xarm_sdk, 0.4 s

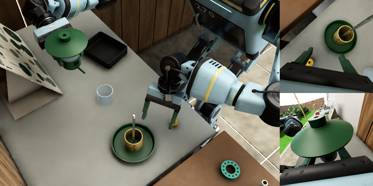R 677 -139 249, 7 95 -31, 100 -8 0, 59. L 549 133 64, 42 16 -89, 42 -91 3, 85. Camera 948 444 889, -42 -42 -80, -73 68 2
right.set_servo_cartesian([677.3, -138.9, 248.6, -179.7, -72.1, 85.3])
right.set_gripper_position(454)
left.set_servo_cartesian([548.9, 132.7, 63.8, 178.0, -26.4, 26.0])
left.set_gripper_position(660)

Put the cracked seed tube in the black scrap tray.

right.set_servo_cartesian([677.2, -138.7, 249.1, -179.7, -72.1, 85.4])
right.set_gripper_position(337)
left.set_servo_cartesian([586.4, 114.3, 75.7, 178.5, -43.6, 20.6])
